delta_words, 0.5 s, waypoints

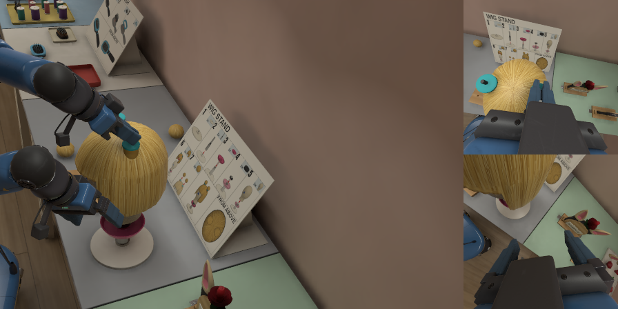R -174 776 740, 42 85 32, 90 -35 -26, 94. L -126 652 886, 62 71 34, 46 1 -89, 7. Base. Camera 1826, 9 60 79, 99 -15 0

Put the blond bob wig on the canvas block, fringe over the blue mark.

R right 0 tipleft 1 L near 1 tipaway 0 open 25 B500500500
